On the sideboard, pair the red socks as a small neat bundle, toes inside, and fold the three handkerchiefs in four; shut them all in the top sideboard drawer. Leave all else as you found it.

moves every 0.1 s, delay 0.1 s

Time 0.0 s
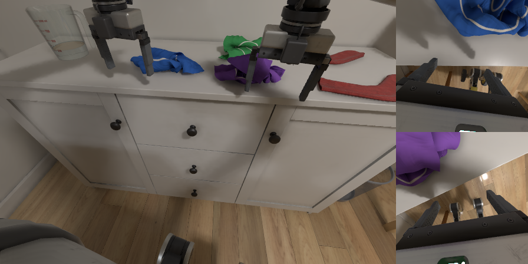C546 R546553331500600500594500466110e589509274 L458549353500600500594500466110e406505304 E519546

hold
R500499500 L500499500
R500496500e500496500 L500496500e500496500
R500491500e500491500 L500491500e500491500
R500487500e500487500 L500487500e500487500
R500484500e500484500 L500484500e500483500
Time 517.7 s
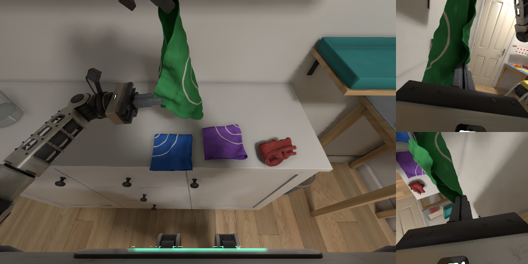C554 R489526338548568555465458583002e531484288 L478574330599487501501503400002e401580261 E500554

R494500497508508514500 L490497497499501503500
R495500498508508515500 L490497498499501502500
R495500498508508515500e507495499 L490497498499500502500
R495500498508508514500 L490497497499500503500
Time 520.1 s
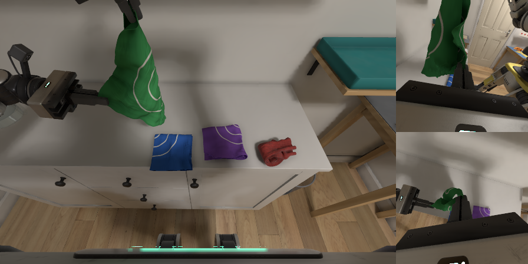C554 R475528330492579561590479539002e551485294 L448567322598518500500500400002e380559251 E500554

hold
R500500500500501500500
hold
R500500500
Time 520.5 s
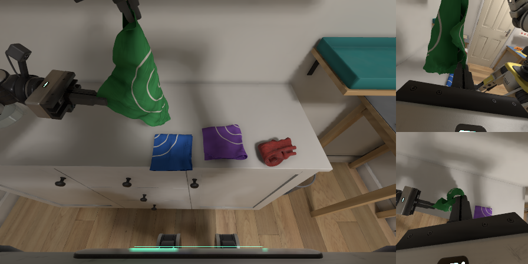C554 R474527330492579561590480538002e551485294 L448567322598518500500500400002e380559251 E500554

hold
R500500500500501503500 L498500500500500501500
R497501498500505509500 L493499498500500503500
R495501497500508514500 L489498497500500504500
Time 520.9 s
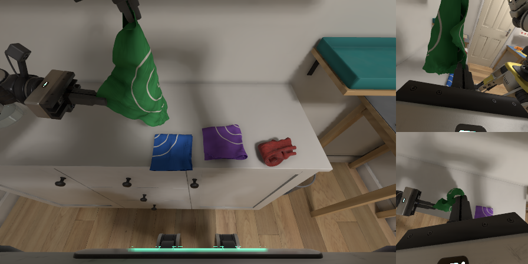C554 R474527330490578561591482537002e551485294 L448567321598519500500500400002e380558251 E500554

R494501496500509516500 L488497496499500504500
R494501495499509516500e507501501 L487497496500500505500
R494502494496509515500 L485495495501500506500
R493504493493508514500 L484494495502500507500
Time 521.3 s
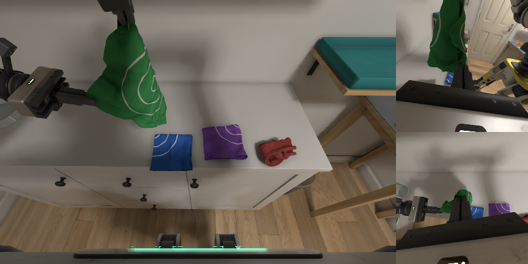C554 R472528328481576563597504524002e554486295 L442566320597526500500500400002e377554249 E500554

R493505493491508513500 L483494495502500507500
R493506493491508513500 L483495495502501508500e493480494
R493505493492508513500 L483495494502501508500
R493505493492508513500 L484494494503500507500
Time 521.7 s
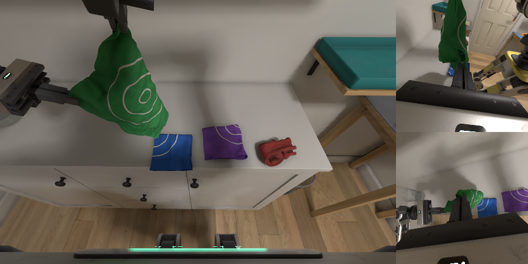C554 R468530325473578556596526510002e555489297 L435564318593536501499503400002e374546246 E500554

R494505493492509513500 L484494494503500507500
R494505493492509513500 L483494495502500508500
R493505493492508513500 L483494495502500508500
R493505493491508513500e505506503 L483495495502500508500
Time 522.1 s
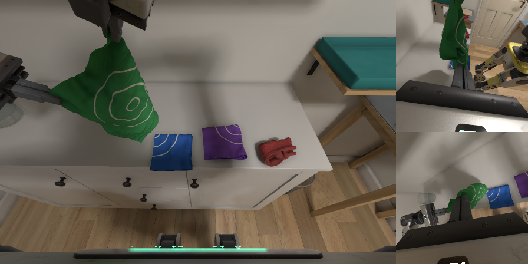C554 R466532322464578551589544494002e557492299 L427561315589546503499507400002e372537243 E500554

R493505493491508513500 L484494494503500507500
R494505493492508513500 L483494494503500507500
R494505493492508513500 L483494494502500508500
R493505493492509513500 L483494495502500508500
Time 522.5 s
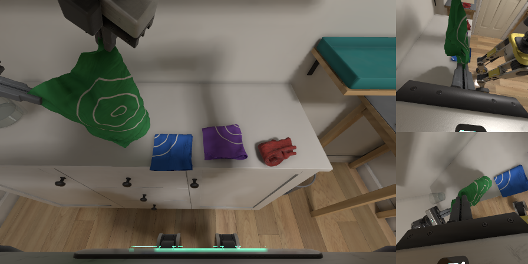C554 R463534319455577546578559478002e559496300 L420558313583556505498511401002e371525239 E500554

R493505493492509513500 L483494495502500507500
R493506491491508513500 L483495494502500508500
R491510487489506511500 L483496492503499510500
R490513484487504510500 L483496490503499511500e506475484
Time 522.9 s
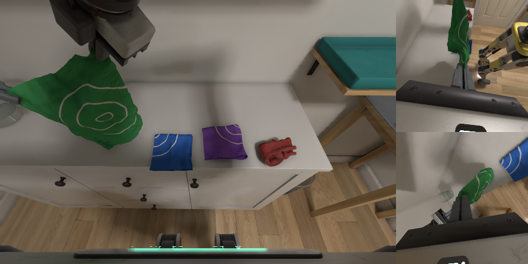C554 R460537316446573542562568460002e561500302 L413556311576565507497514401002e372514236 E500554

R489515483487504510500 L482496488503498511500e506480482
R489515483487504510500 L481497488503498512500e506483481
R489515482487504509500 L482497489503498512500e506487481
R489515483487504509500 L482496489503498511500e506489482
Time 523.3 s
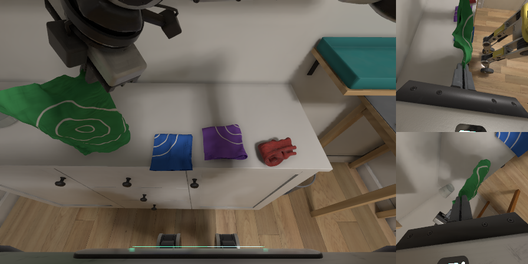C554 R455543308438572532549567444002e560508304 L405555306563577513497518402002e375504228 E500554

R489515483487504509500 L482496489503498511500
R489515482486504510500 L482496489503498512500
R489516482486504510500e496534504 L482497489503498512500
R491513486489503508500e495539503 L485497491502498509500
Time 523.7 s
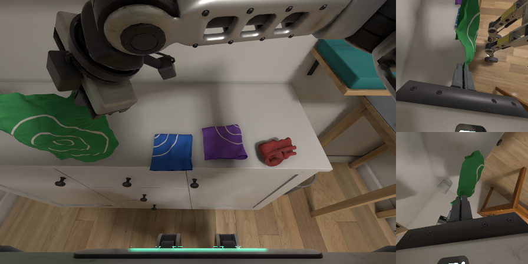C554 R450550301429567522536560429002e559517306 L397553301549585518497522403002e378499221 E500554

R495506493494502504500e497526502 L492499495501499505500
R499501498 L498500498
R500500500
hold
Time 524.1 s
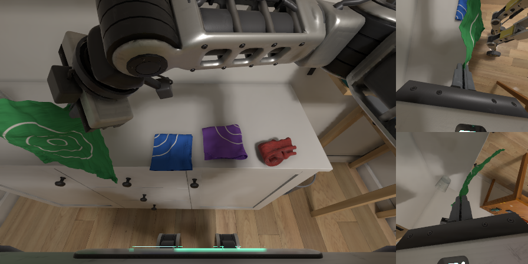C554 R448552298426565518531556423002e557528307 L394552299543588520497524403002e380495217 E500554

hold
hold
hold
hold
